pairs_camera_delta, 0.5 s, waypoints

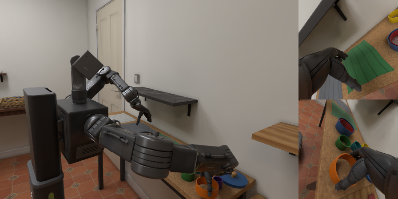R 231 348 708, -4 98 20, 3 -20 98, 81, tips 13 -10 103, 18 89 104, 3 87 105, -11 84 102, -23 84 88. L -32 136 1045, -4 98 21, -77 10 -63, 81, tips 13 10 103, 18 -89 104, 3 -90 105, -11 -90 102, -24 -88 86. Base. Camera 519, 3 -98 -20

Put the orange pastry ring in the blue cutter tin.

R: position x=-14 y=-54 z=+23 rotation rx=-0.1 ry=+2.3 rz=+0.5 grip=-11 thumb thumb_x=-2 thumb_y=+3 thumb_z=+0 index index_x=+0 index_y=-3 index_z=+1 middle middle_x=+0 middle_y=-4 middle_z=+0 ring ring_x=+0 ring_y=-1 ring_z=+0 little little_x=+0 little_y=+0 little_z=+0 | L: position x=+0 y=+0 z=+0 rotation rx=+0.0 ry=+0.0 rz=-0.1 | base forward=+0 left=+0 turn_left=+0.0
